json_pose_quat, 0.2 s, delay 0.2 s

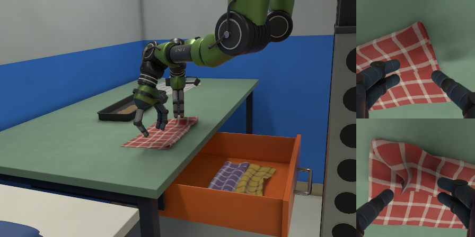R 463 -143 854, -4 14 -99, -39 91 14, 60, tips 0 -39 145, 12 38 146, -12 38 147. L 461 77 858, -4 -15 -99, 38 91 -15, 43, tips 0 31 145, 12 -29 146, -12 -29 147. Base. Camera -48 1023 1204, 39 -88 -28, -92 -39 -5
{"right": {"position": [0.463, -0.143, 0.854], "rotation": [0.007, 0.199, -0.977, -0.072], "gripper": 0.060, "thumb": [0.000, -0.039, 0.145], "index": [0.012, 0.038, 0.146], "middle": [-0.012, 0.038, 0.147]}, "left": {"position": [0.461, 0.077, 0.858], "rotation": [0.007, -0.196, -0.978, 0.076], "gripper": 0.043, "thumb": [0.000, 0.031, 0.145], "index": [0.012, -0.029, 0.146], "middle": [-0.012, -0.029, 0.147]}, "base": [0.000, 0.000, 0.000]}

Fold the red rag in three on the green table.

{"right": {"position": [0.455, -0.136, 0.839], "rotation": [0.018, 0.198, -0.976, -0.086], "thumb": [0.000, -0.040, 0.145]}, "left": {"position": [0.448, 0.064, 0.844], "rotation": [0.018, -0.195, -0.976, 0.091], "thumb": [0.000, 0.030, 0.145], "index": [0.012, -0.030, 0.146], "middle": [-0.012, -0.029, 0.146]}}
